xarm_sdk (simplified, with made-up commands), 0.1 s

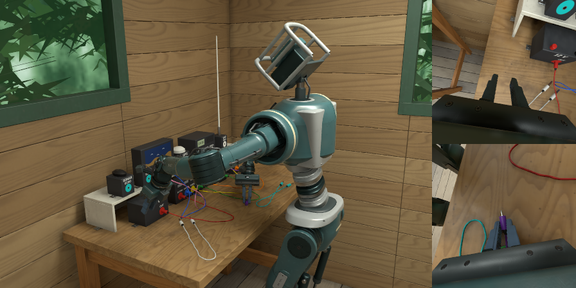R 320 -118 836, -21 45 -87, 91 41 0, 13. L 437 401 977, 50 0 -87, 1 -100 1, 27. Base. Camera -493 1345 1559, 53 -80 -26, -84 -55 -3
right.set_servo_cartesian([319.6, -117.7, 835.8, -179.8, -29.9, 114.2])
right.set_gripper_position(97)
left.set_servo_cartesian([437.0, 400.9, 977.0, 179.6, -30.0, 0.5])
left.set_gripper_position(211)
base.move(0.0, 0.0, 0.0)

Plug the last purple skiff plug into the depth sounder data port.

right.set_servo_cartesian([319.4, -117.8, 857.8, -179.8, -29.9, 112.7])
right.set_gripper_position(2)
left.set_servo_cartesian([437.2, 400.9, 977.2, 179.6, -30.0, 0.5])
base.move(0.2, 0.0, 0.0)
